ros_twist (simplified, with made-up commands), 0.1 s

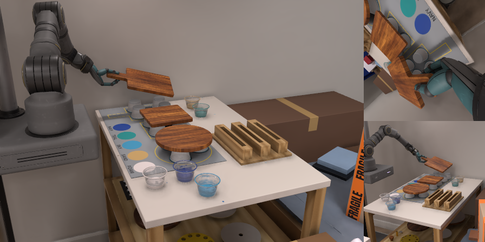R 344 456 177, 100 0 0, 0 -8 -100, 12, tips 14 26 104, 19 52 104, 5 47 106. Base. Camera 53 -1080 616, 33 86 -38, 94 -35 0

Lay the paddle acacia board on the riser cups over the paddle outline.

twist: {linear: {x: 0.022, y: -0.002, z: -0.149}, angular: {x: -0.33, y: 0.01, z: 0.31}}
gripper: {position: 0.000}
thumb: {thumb_x: 0.000, thumb_y: 0.000, thumb_z: 0.000}
index: {index_x: 0.000, index_y: 0.000, index_z: 0.000}
middle: {middle_x: 0.000, middle_y: 0.000, middle_z: 0.000}
cmd_vel: {linear: {x: 0.000, y: 0.000}, angular: {z: 0.00}}
